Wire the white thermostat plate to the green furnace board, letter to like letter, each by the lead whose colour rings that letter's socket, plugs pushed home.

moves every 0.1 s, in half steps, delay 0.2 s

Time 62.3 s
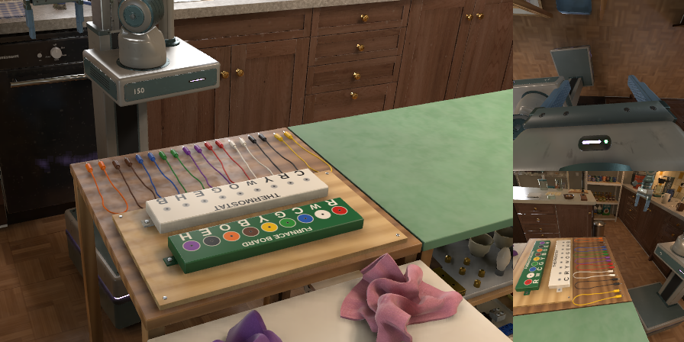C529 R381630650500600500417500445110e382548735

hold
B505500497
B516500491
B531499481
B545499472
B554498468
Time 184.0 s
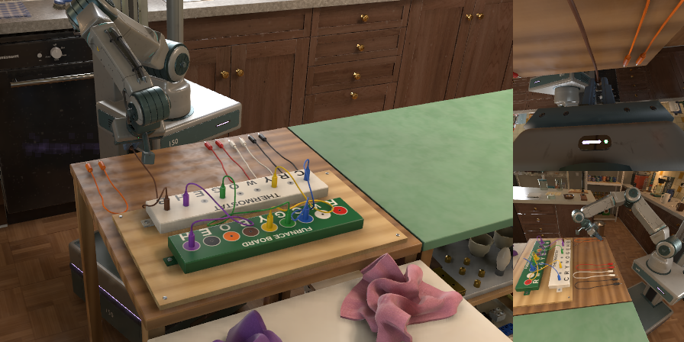C529 R434675593471577557410498457011e409605633

R530476426459506484500
R530478423457506486500
R531480425457504486500
R530480426457504486500
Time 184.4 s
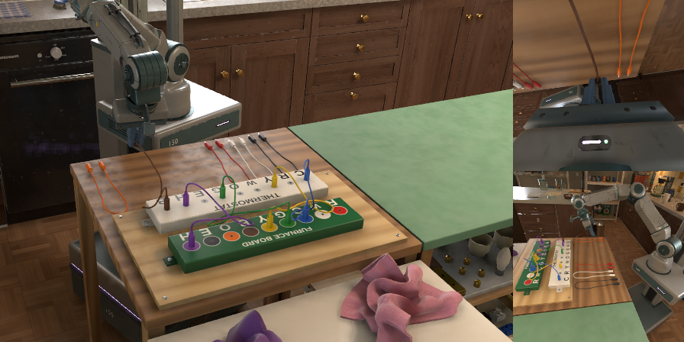C529 R440669580482592535408496461011e409602636

R530478426459506484500e491498508
R531478425459506484500
R528480425457504486500
R528478425457504486500
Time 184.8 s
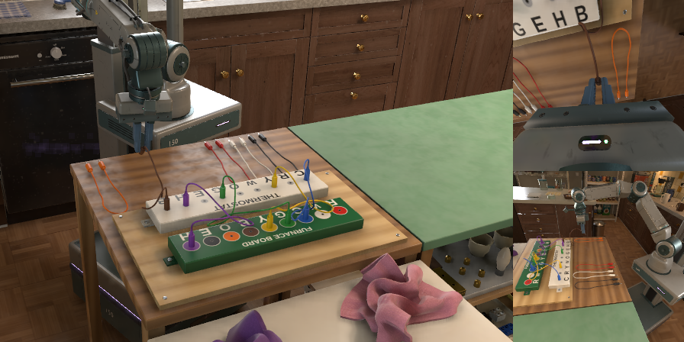C529 R447664564493600505406495466011e409600637

R531478425457506486500
R534480424457506486500
R540484429457504486500
R548486436457504486500
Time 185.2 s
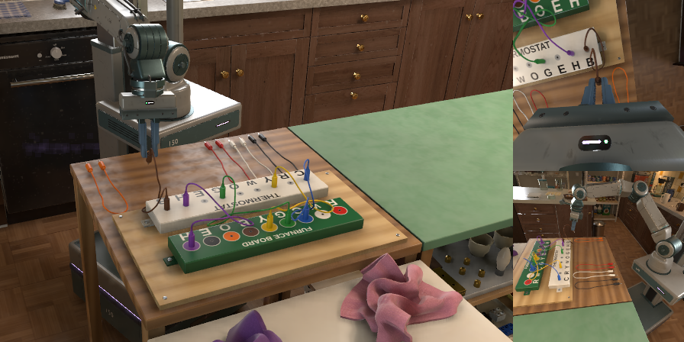C529 R454659545505596471404496471011e408600638

R561490442460506485500
R576496449465504486500
R588500453474502491500
R604504456
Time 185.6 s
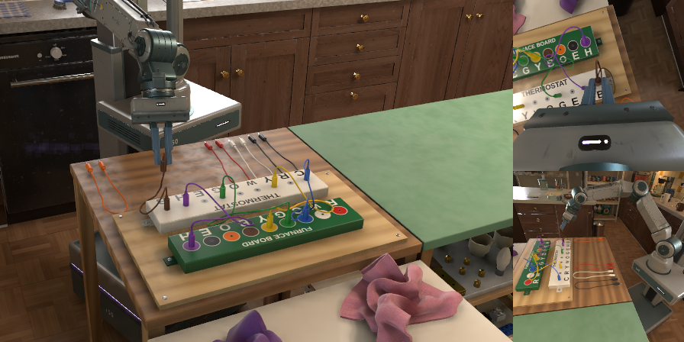C529 R464656533512584447403499475011e410599638

R614506457
R614510457
R600522464
R583544475
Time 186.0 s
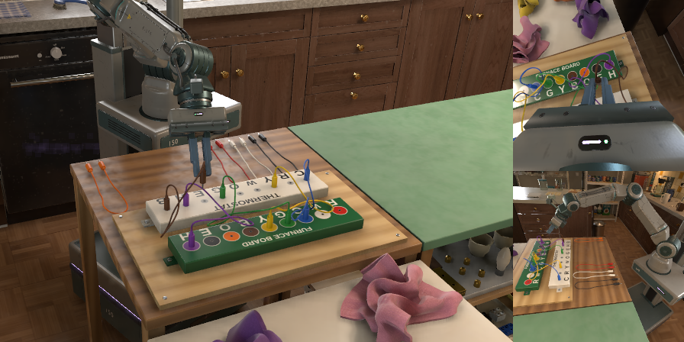C529 R485656523515577438403500476011e424603629

R558558486
R534562497
R517554501
R510544503
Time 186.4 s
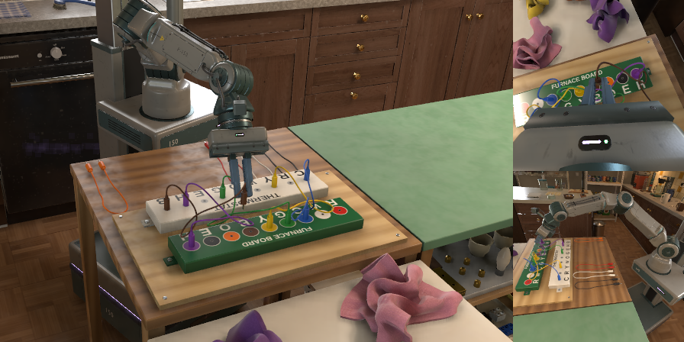C529 R504666517515577438403500476011e439613620

R506526502
R500510503
hold
hold
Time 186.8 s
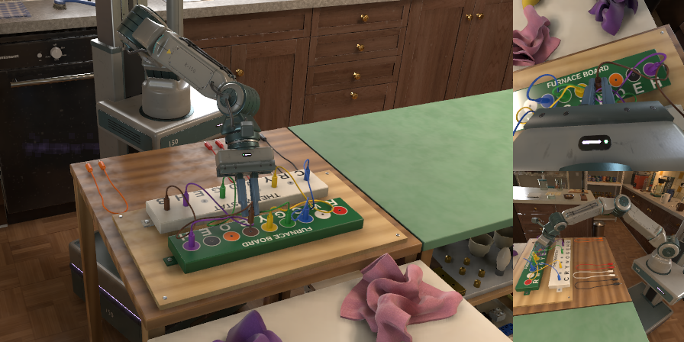C529 R506674518515577438403500476011e440615619

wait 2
R500502500
R503506500
R503510500
R502510501
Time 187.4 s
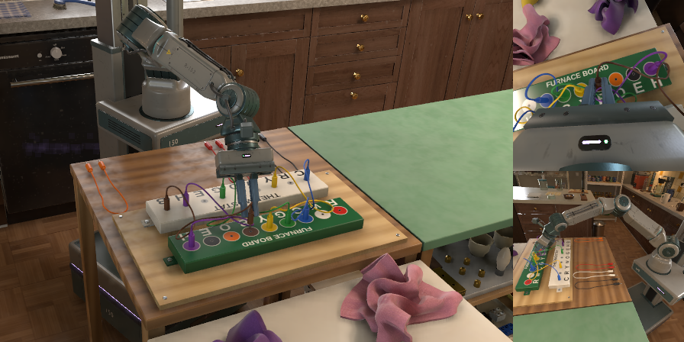C529 R506675518515577438403500476011e440615619

R499510502
R500512500
R500512500
R500514500
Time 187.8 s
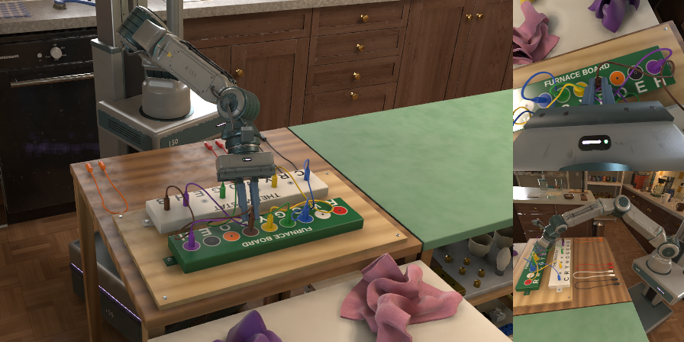C529 R507677518516577438403500476011e440615619

R498516499
R498520499
R498520499
R498524499
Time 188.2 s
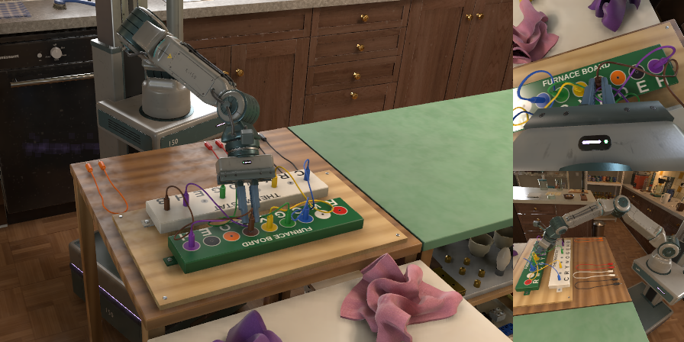C529 R507678518516576437403500476011e440616618

R498528499
R498532499
R498534499
R501502498500500500500
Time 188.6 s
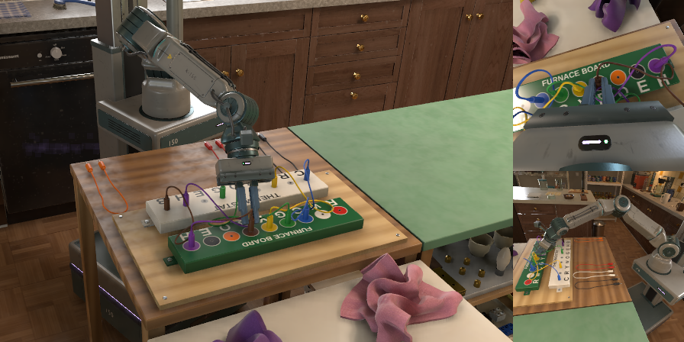C529 R507679518516575436403500476011e440616618

R500502500504500501500
hold
hold
hold
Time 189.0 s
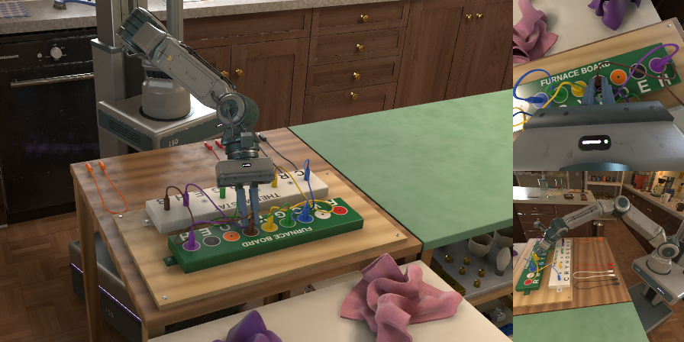C529 R507680518516576437403500476011e440616618

hold
hold
R500500500502502501500
R500496500
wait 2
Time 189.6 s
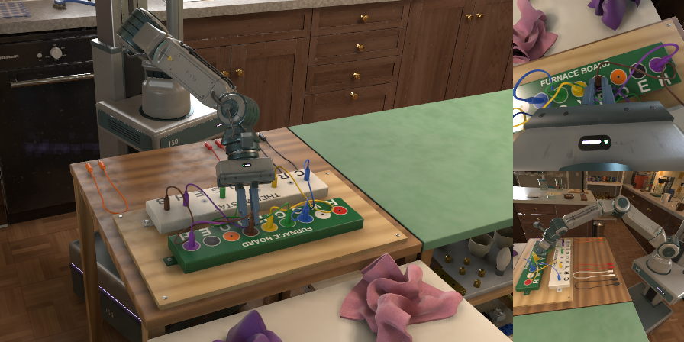C529 R507680518515577437403500476011e440616618

R500494500500500500511
hold
hold
hold
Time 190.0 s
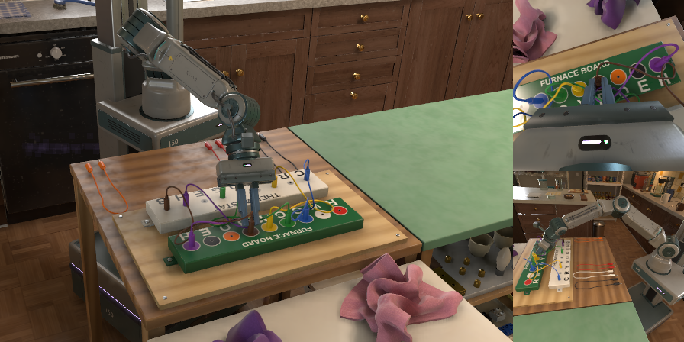C529 R507679518515577438403500476021e440617618

R498494509
R495476522
R491454539
R487442554
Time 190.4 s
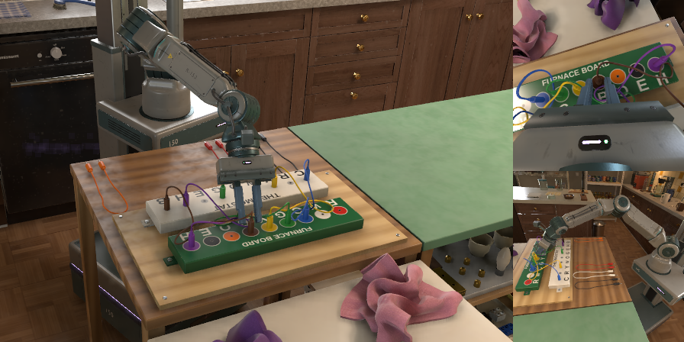C529 R506676520515577438403500477022e439614620

R484440575510498503500
R482448597528494510500
R483462611541492513500
R484478619547492515500
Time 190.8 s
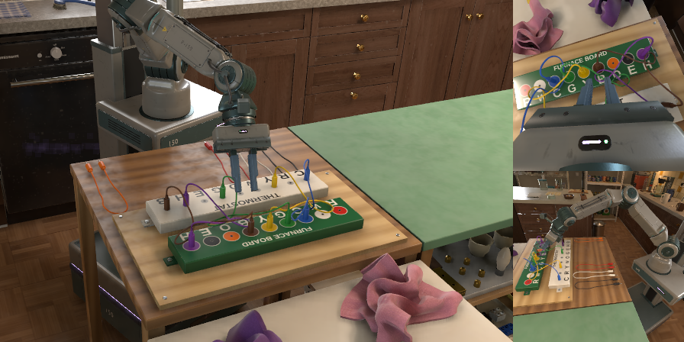C529 R503666533514580442403499476022e434604626

R485494622548490517500
R483506624548490517500
R483518621548492517500
R485526622548492517500
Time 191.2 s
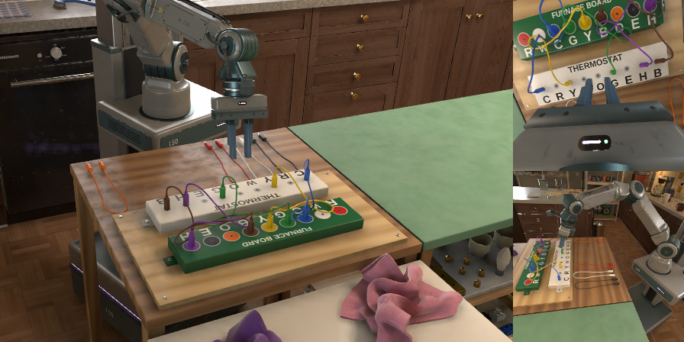C529 R499662558506596471405497469022e430598632

R484532619548492517500
R483534618548492517500
R484534617547490518500
R485534615546490517500
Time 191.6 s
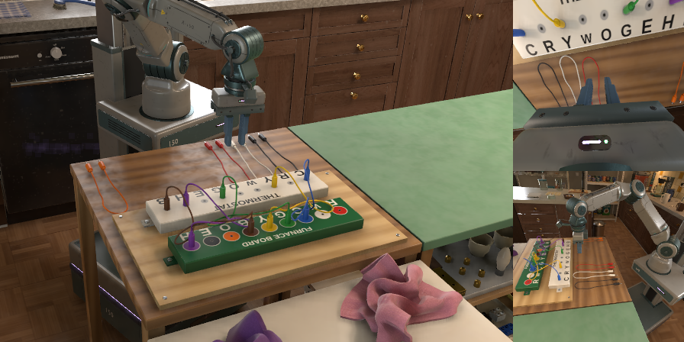C529 R496668584494600505407497463022e429598633

R486530608543492514500
R487526594538494513500
R490522578531496510500
R494518560519498505500
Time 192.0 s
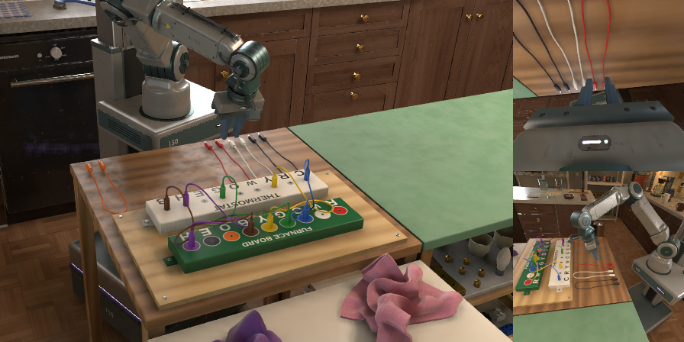C529 R492674607482592534410498456022e429600631

R494512539509498502500
hold
R500500503
hold
